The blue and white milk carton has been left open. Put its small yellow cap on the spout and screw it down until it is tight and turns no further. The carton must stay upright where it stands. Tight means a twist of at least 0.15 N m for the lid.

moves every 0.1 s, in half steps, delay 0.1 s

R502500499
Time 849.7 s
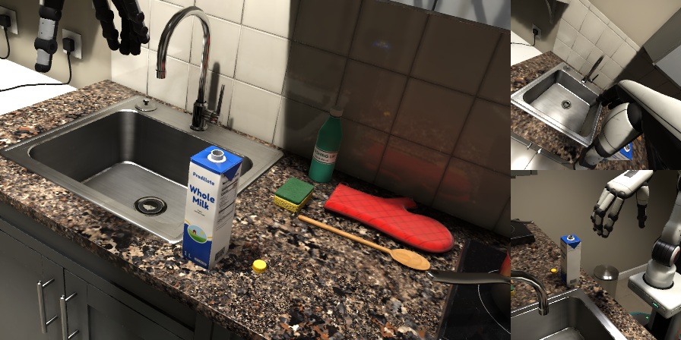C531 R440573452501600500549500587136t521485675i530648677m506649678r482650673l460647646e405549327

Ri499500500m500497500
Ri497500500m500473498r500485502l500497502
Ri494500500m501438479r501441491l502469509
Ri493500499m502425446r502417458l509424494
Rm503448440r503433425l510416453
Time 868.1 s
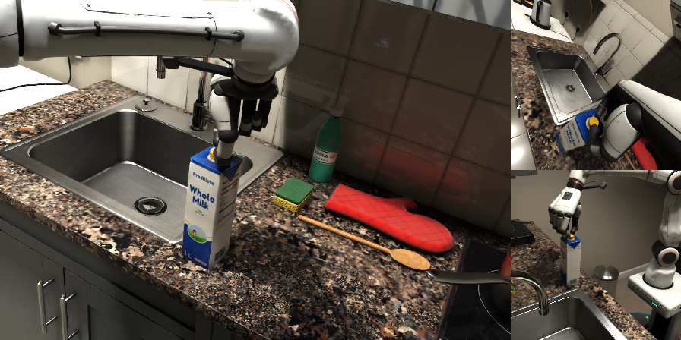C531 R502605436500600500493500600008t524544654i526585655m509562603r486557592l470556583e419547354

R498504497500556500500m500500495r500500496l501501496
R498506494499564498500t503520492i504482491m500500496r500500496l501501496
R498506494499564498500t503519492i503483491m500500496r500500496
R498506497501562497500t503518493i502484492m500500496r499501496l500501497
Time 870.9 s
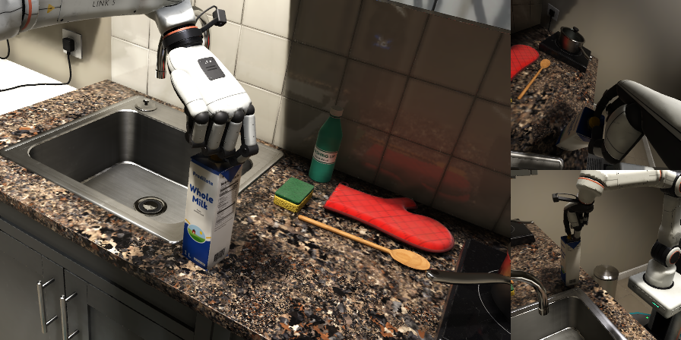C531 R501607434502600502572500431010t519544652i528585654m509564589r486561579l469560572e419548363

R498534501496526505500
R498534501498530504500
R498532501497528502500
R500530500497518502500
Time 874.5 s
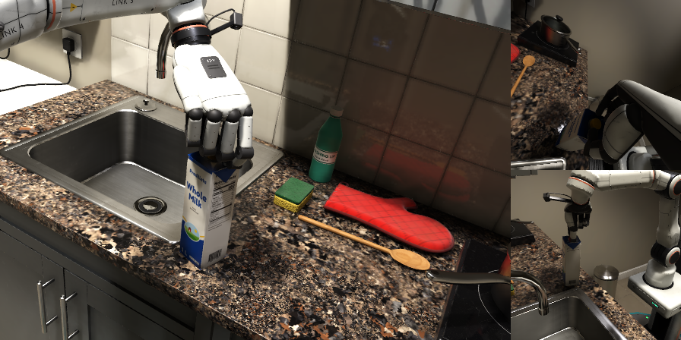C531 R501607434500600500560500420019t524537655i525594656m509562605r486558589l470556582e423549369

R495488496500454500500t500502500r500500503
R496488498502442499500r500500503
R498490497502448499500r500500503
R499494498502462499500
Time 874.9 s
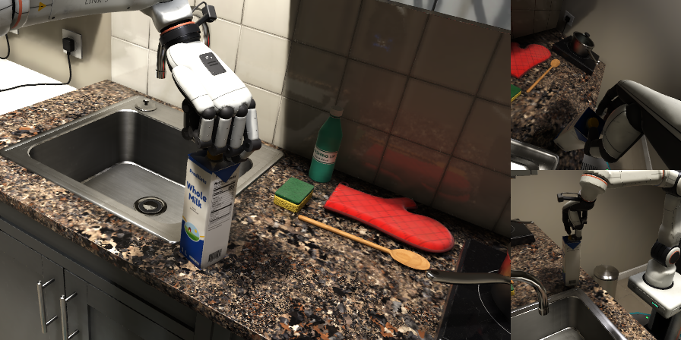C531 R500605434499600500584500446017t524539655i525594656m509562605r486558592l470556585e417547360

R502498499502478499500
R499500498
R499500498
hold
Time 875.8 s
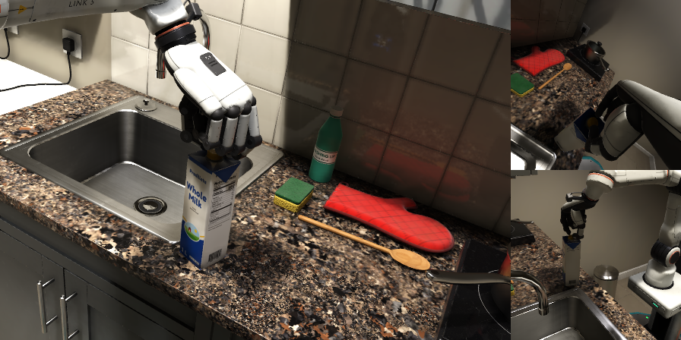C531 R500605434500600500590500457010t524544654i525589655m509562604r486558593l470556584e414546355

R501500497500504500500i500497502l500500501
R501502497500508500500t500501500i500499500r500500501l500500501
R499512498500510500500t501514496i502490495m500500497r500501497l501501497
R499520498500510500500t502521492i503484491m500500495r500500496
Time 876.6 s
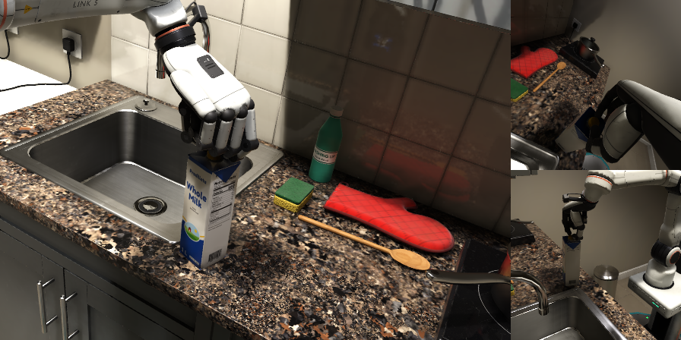C531 R500606434501600501585500447009t523544652i526586654m509562597r486557587l470557578e415547357

R499538498498526504500m500501497
R500536500498542504500
R500534500495548503500t503514498i501489496r499502498l500500499
R500526500497546502500
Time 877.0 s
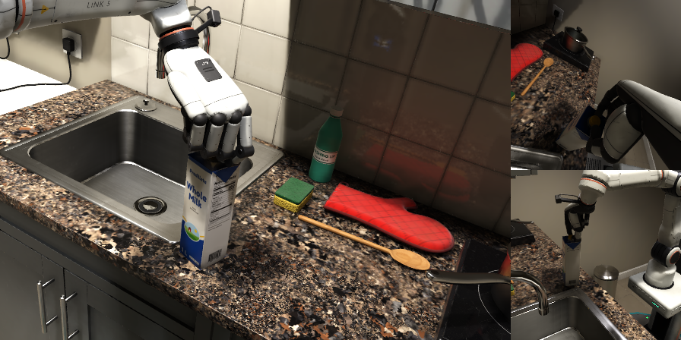C531 R499609434501600501569500427008t522544652i526585653m509563594r486558584l470558576e419548364

R500516500497528502500
Rt504515496i502488497m500500499l501500499
hold
R503516498499502503500t504516496i502487496m500501498r500501499l500501499
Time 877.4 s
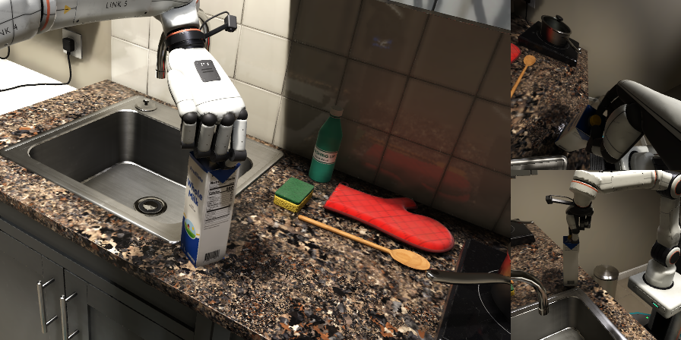C531 R499609434501600501559500419008t522544652i526585654m509563593r486559583l469558575e422549368

hold
Rt504517495i502486495r500501498l500501499
R501516497497498502500
R501512497497486502500t505518495m500500499l501500499
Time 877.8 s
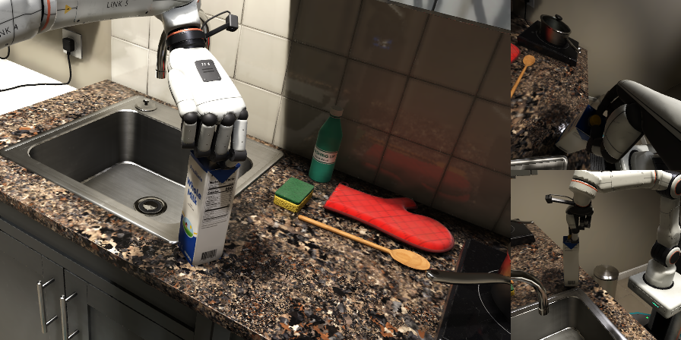C531 R499609434501600501559500419008t522545652i526585654m509564592r486560582l469559574e422549368

R503506498498474501500t505519495i503485494
R503502498498470501500
R503500498498468501500t502519494i503483492m500500498r499501499l500500499
R502502499500468500500
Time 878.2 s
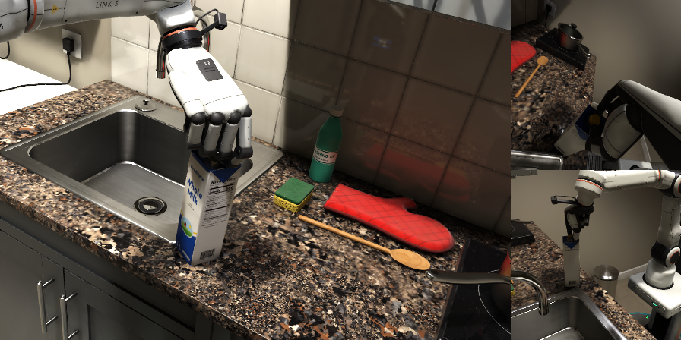C531 R500608434500600500572500431008t524546653i526586655m509564591r486561581l469559574e419548365

R502504496500468500500
R502504496500458500500
R503504498500450500500
R501504497502456499500
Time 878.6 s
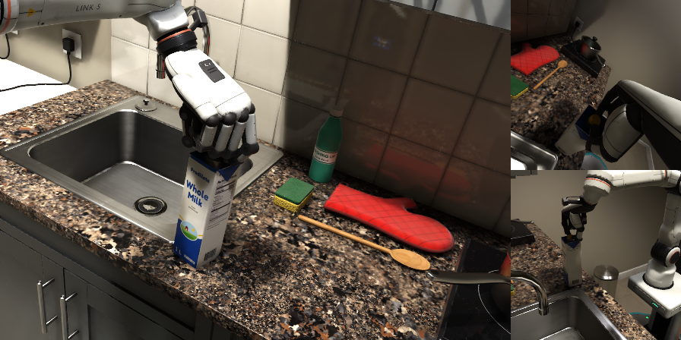C531 R500608434500600499589500454008t524546653i525585655m509564589r485561580l469559573e415547357

R501504497502468499500t502517494i503484492r500500499
R501504497502482499500
hold
hold
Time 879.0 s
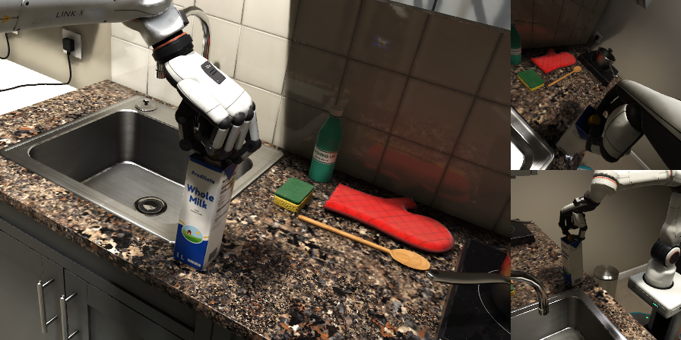C531 R500608434500600500596500473008t524545653i525586655m509564589r485561580l469559573e411546350

R502502499t501513496i502487495
R502498499t501504499i501495499
R502498499t500499500i500500499
Ri500501499
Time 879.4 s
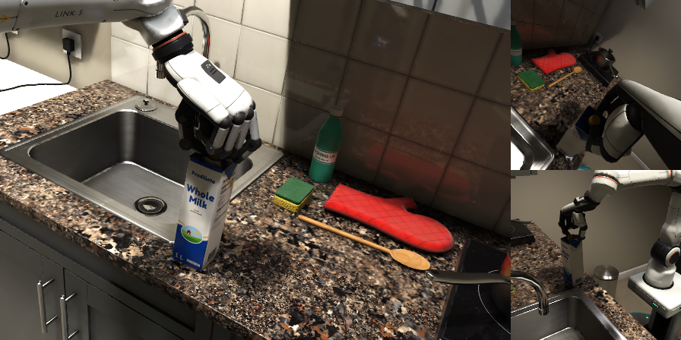C531 R500607434501600500596500473010t523544654i525586656m509564589r485561580l469559573e411546350

Rt500499499i500502499
Rt501499500i500502500
R499498498t500496501i499505500m500499502r500499502l500499502
Rt500496501m500499508r500500505l501498505
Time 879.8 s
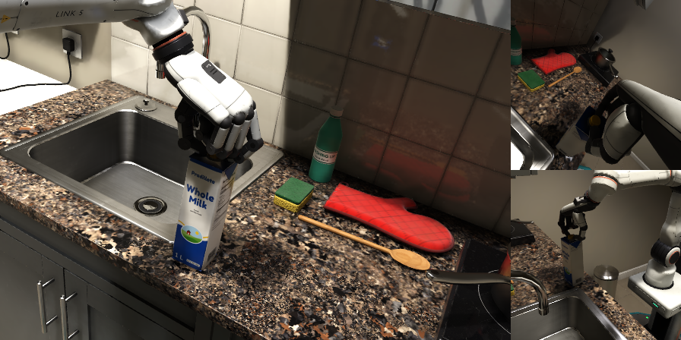C531 R500607434501600500596500473013t523542653i525589656m509563589r485561580l469559573e411546350

Rt501496501m500499508r500499506l501499504
R502500499i500502501m500500509l501498507
Rm500500508r501496506l501499506
Rm500500506r500497505l501499506
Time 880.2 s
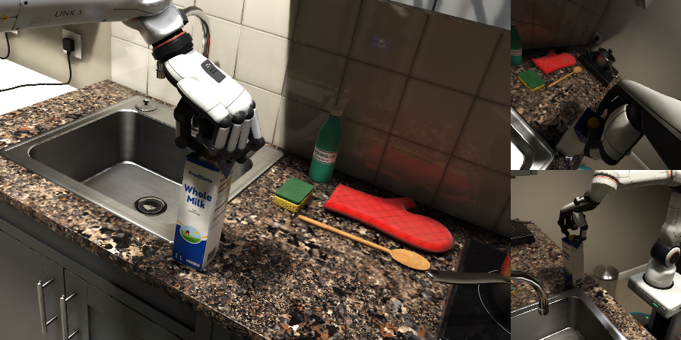C531 R500607434501600500596499473020t524536655i524594656m509562600r486559587l469556580e411546350

R500498500500496500500m500500504r500498505l501500503
R500494500500484500500t501502500
R498490501500470500500r500501502
R498488501500452500500
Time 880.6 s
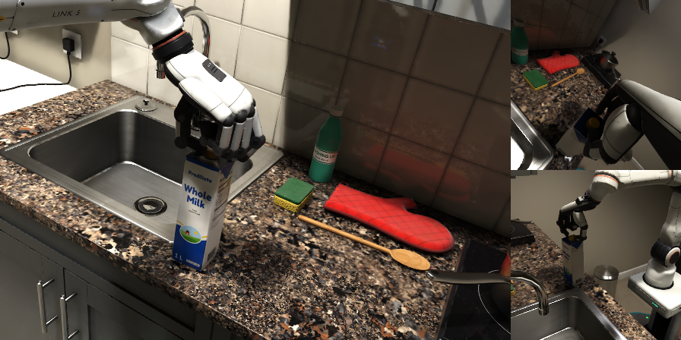C531 R500607434500600500598500481020t524536655i524594657m509562605r486556592l470556584e410546349

R498486501500444500500t500502500
R499490498503452501500t500502499r500500501
R500496500503466501500t500502499
R502498499502482499500t500502499
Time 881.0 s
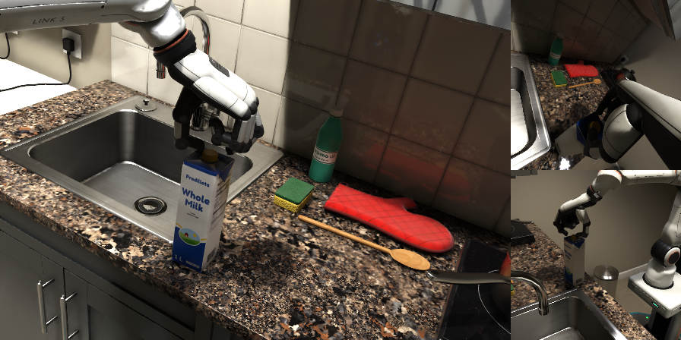C531 R500605434500600499599500517019t524538655i524594657m509562605r486557594l470556584e405547342

hold
hold
Ri500499500
Rt499500500i500493500
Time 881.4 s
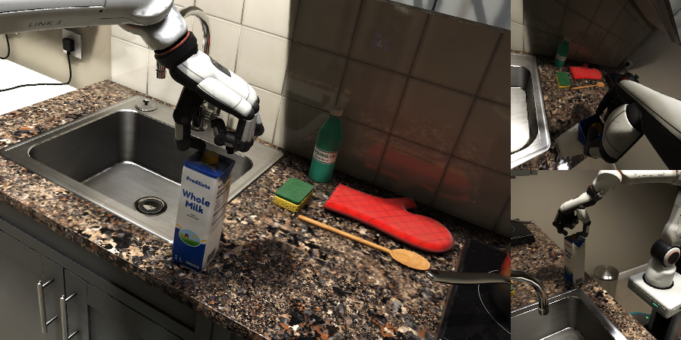C531 R500605434500600500598500522018t525539654i524594657m509562605r486557594l470556584e404547341

Ri500496500
Rt500506499i501496498m500500498r500500498l500500499
Rt501513496i502492495m500499495r500500496l501500496
Rt502519493i503486492r500500496
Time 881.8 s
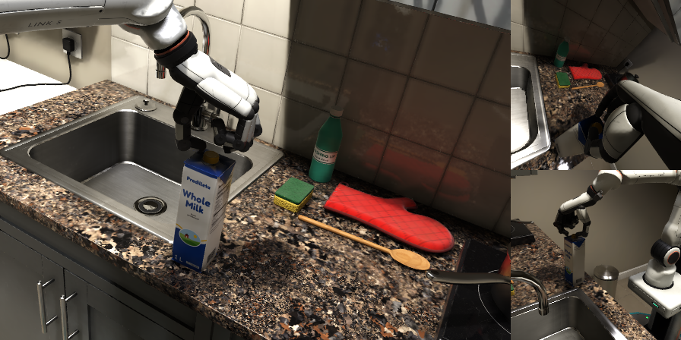C531 R500605434500600500598500521013t524541654i525589655m509562604r486557593l470556584e404547341

Rt501515494i502488494m500500495r500500496l501501496
Rt501512496i501489497m500500495r500500496l501501496
Rt501508499m500500496r500501496
Rt499491506i498508507m500501508r500500506l500499506
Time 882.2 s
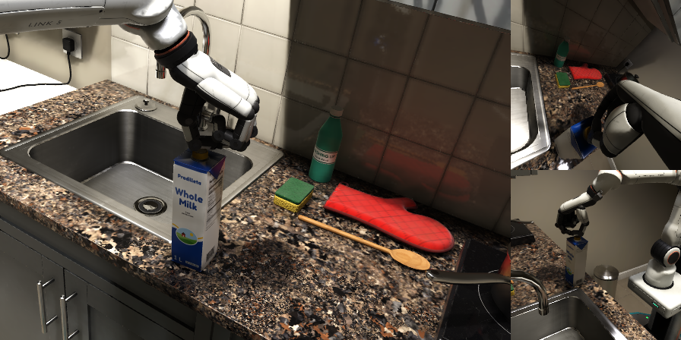C531 R500605434500600500598500521000t526558649i527575650m509561597r486557587l470557578e404547341

Rt499491505r499502506
Rr499501505
R499502498r500500502
R499504498500504500500
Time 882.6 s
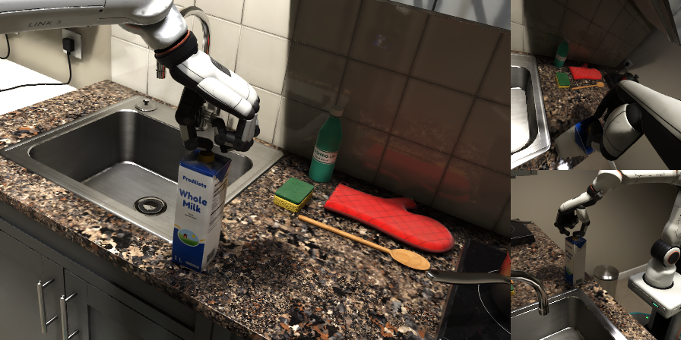C531 R500604434500600500598500521001t525551654i525584656m509562605r486558593l470556584e404547341

R499504498500508500500t499498501
R500510500500508500500t499498502
R500520500500508500500
R499528498500510500500t500498503
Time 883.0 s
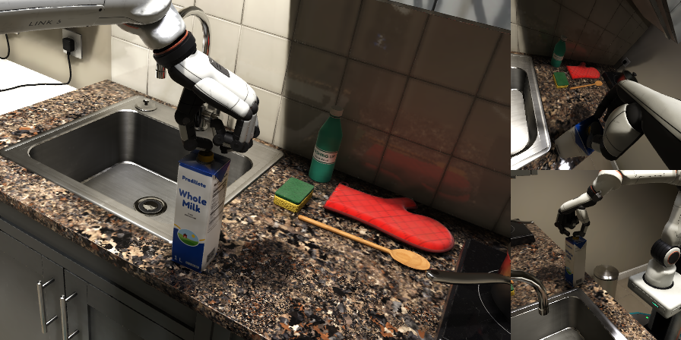C531 R500605434501600501599499516001t524551652i525584656m509562605r486557594l470556585e405547341

R501536497498510501500
R502540499498510501500t501497505
R503542501498510501500t501495506
R503542501497522502500t501494508
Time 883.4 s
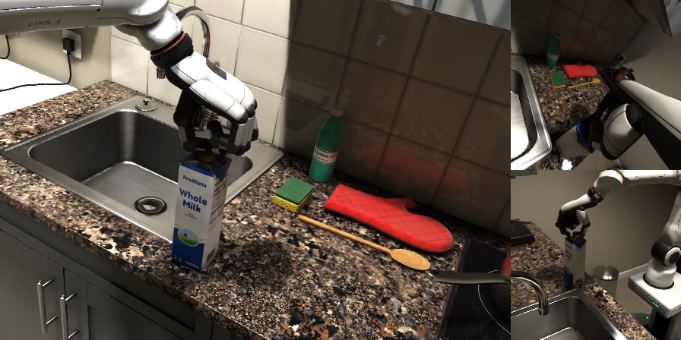C531 R499606434501600502599499510000t524554649i525584656m509562605r486557594l470556585e405547342

R503542501497536502500t501492510
R503542501496546501500t501491511
R502542499496548501500t501490511
R503542501496534501500t501488512
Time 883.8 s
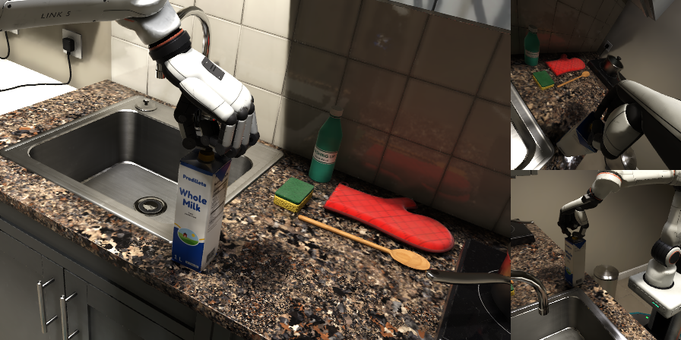C531 R499606434500600502599500483000t524555649i525584656m509562605r486557594l470556585e408546346

Rt502486513
Rt502485513
Rt503484513
Rt503484513
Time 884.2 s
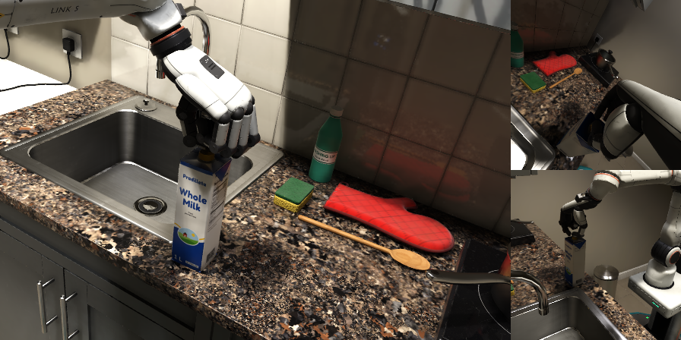C531 R500605434501600502596500474000t523554651i525584656m509562605r486557594l470556585e411546349

R501536502496494501500t503483513
R499522503496482501500t503482513
R499512503496472501500t502482512
R498506501497468499500t502482511
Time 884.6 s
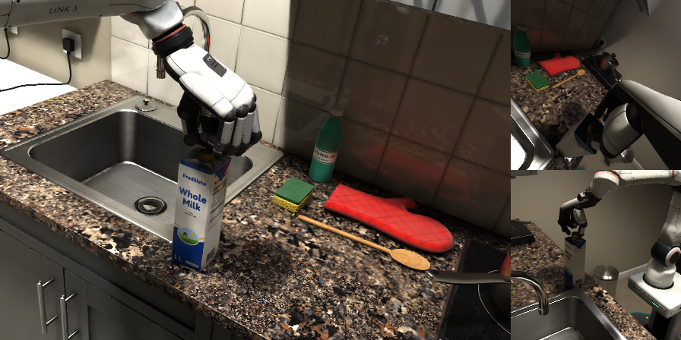C531 R500604434500600501599500486001t525550656i525584656m509562605r486557594l470556585e409546347

R498506501499476498500t502484509
R498510501500490500500t502487506
Rt501491504
Rt501493502
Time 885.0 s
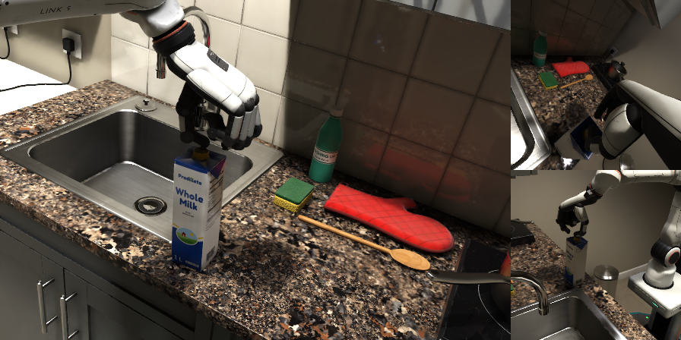C531 R500602434500600501600500497009t526543660i525584656m509562605r486557594l470556585e408546345

R497516499499500498500t500494501i500501500
R497508499t500489500i499506500
R498498501t500484502i499510500
R498494501i499508500
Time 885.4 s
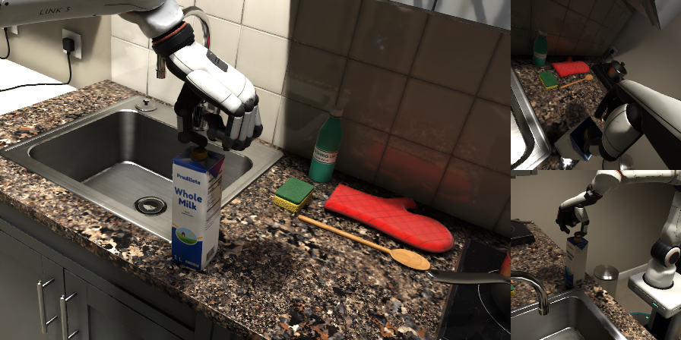C531 R500602434500600500600500497016t526538659i525588656m509562605r486557594l470556585e407546345

R497496499500500500500t499492500
Rt499499497
Rt499508495
Rt499510496
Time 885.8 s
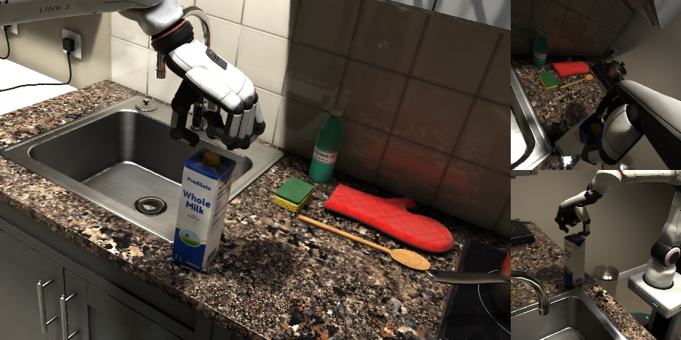C531 R500602434500600500600500497026t525530657i524594656m509562605r486557594l470556585e407546345

Rt500509498
hold
hold
hold
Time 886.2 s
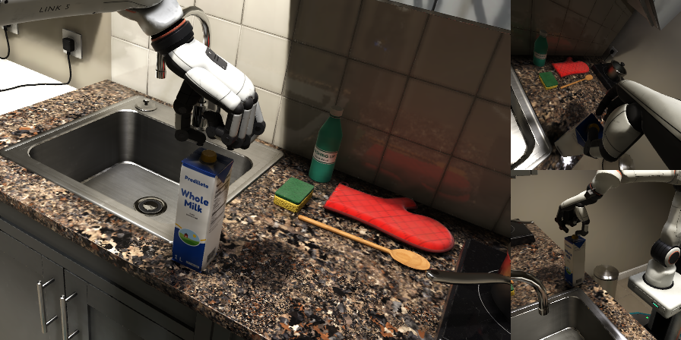C531 R500602434500600500600500497018t524539655i524594656m509562605r486557594l470556585e407546345

hold
hold
hold
hold
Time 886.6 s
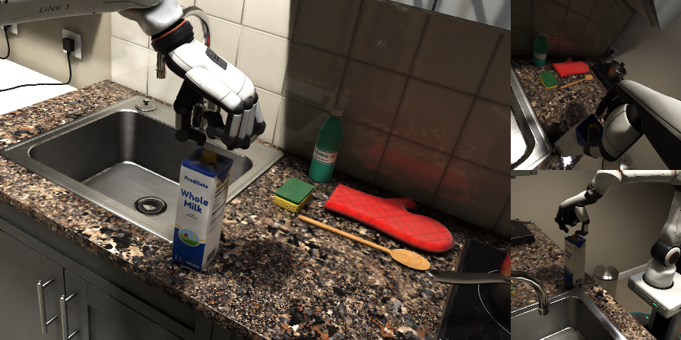C531 R500602434500600500600500497018t524539655i524594656m509562605r486557594l470556585e407546345

hold
hold
hold
hold
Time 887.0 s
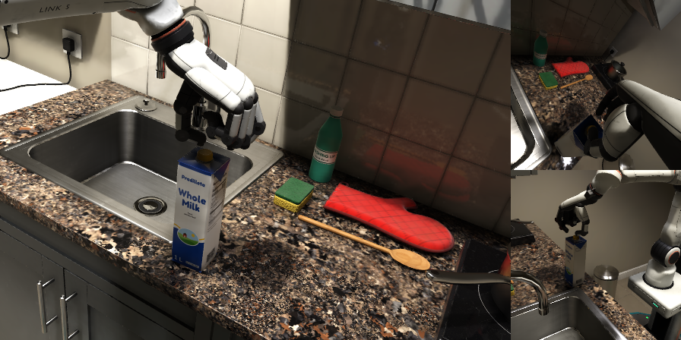C531 R500602434500600500600500497018t524539655i524594656m509562605r486557594l470556585e407546345

hold
hold
hold
hold
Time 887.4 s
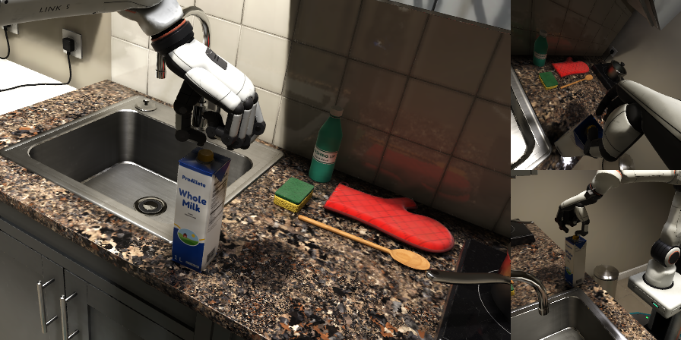C531 R500602434500600500600500497018t524539655i524594656m509562605r486557594l470556585e407546345

hold
hold
R502504499500484500500
R502508499500468500500
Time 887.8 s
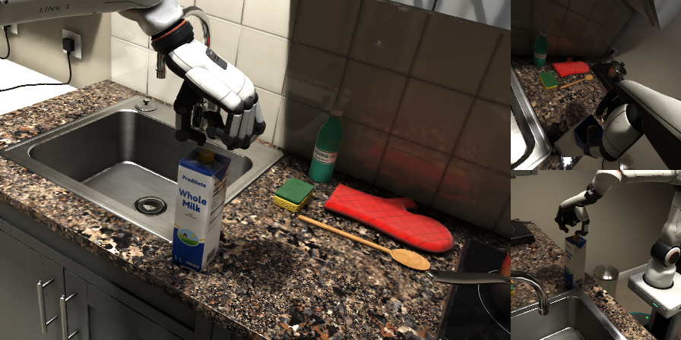C531 R500602434500600500600500498018t524539655i524594656m509562605r486557594l470556585e407546345

R502512499500450500500
R500512500502438499500
R502508499502438499500
R502504499503444501500
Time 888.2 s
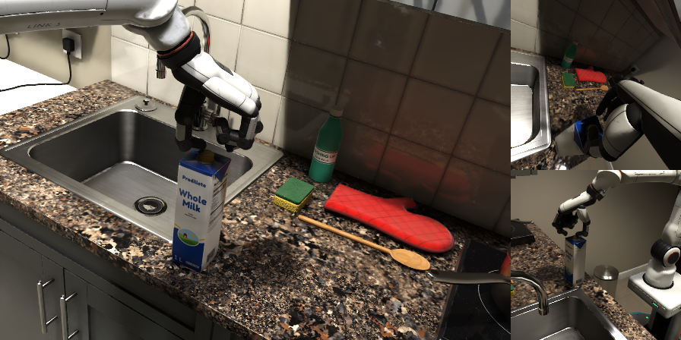C531 R500604435500600499593500536017t525540654i524594656m509562605r486557594l470556585e403547341

R502502499503458501500t499499500
R503502498503470498500
R501502497503484498500t498498501
hold
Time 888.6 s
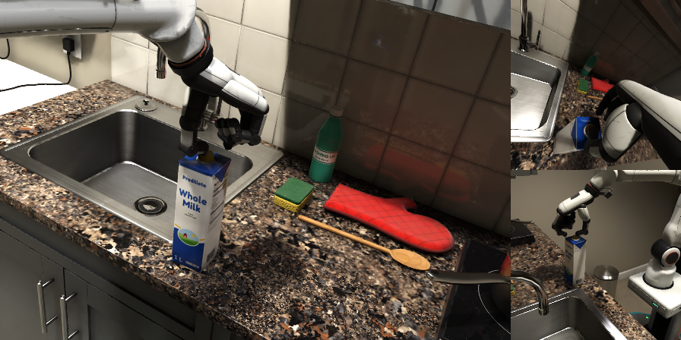C531 R500604435500600500579500561017t525540654i524594656m509562605r486557594l470556585e401547340

hold
hold
Rt500505501i500495500
R501506497t500510500i501490500
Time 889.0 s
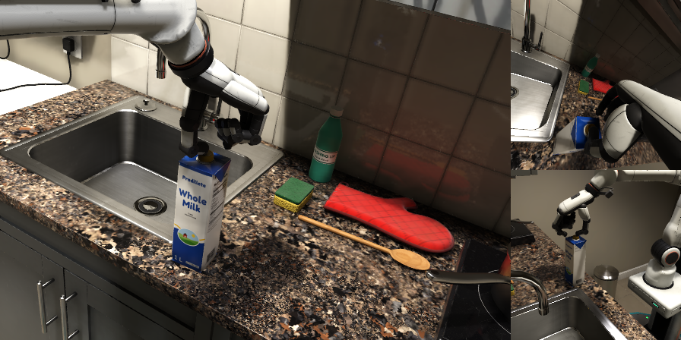C531 R500604435500600500579500562016t524541654i524593656m509562605r486557594l470556585e401547340

Rt500504499i500496498m500500499r500500499l500500499
R502508499t501510496i502491495m500500495r500500496l500500496
R501508502498504501500t502515494i503486493r500500496l501500496
R500508500500508500500t502516494i503486494m500500495r500500496l501501496
